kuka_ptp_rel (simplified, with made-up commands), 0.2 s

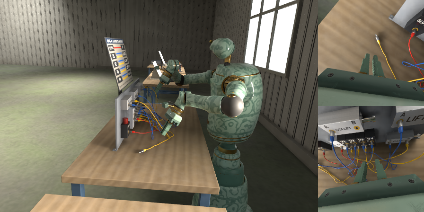R joints 81 26 -57 115 106 -136 114, 514 -93 1108, 52 8 -85, 14 -99 -1, 25. L joints 82 80 -85 135 78 -92 107, 435 358 979, 48 17 -86, 33 -94 1, 10. Torso joints 331. Base. Camera 390 1470 1429, 6 -96 -27, -100 -7 4

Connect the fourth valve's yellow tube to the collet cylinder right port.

R: PTP_REL {A1 -3.11, A2 7.93, A3 3.43, A4 6.98, A5 3.50, A6 1.07, A7 -3.42}
L: PTP_REL {A1 0.26, A2 -6.68, A3 -2.25, A4 -6.03, A5 -1.14, A6 -5.04, A7 10.63}
L: GRIP(7.4)
